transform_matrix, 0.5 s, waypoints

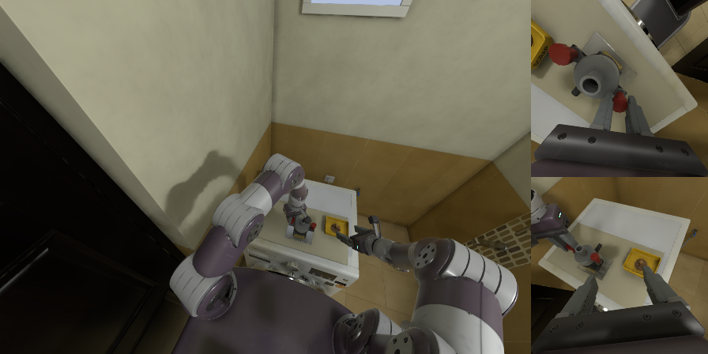R 415 -205 220, 57 42 -71, 59 -81 0, 80. L 457 31 124, -1 0 -100, -58 82 0, 25. Base. Camera -5 23 919, 64 21 -74, 31 -95 0
right matrix: 0.572 0.592 0.567 0.415 0.417 -0.806 0.421 -0.205 0.706 -0.004 -0.708 0.220; gripper: 0.080
left matrix: -0.816 -0.578 -0.009 0.457 -0.578 0.816 -0.004 0.031 0.010 0.002 -1.000 0.124; gripper: 0.025
base: 0.000 0.000 0.000

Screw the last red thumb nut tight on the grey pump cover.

left matrix: -0.876 0.482 -0.009 0.456 0.482 0.876 -0.005 0.031 0.005 -0.008 -1.000 0.124; gripper: 0.000
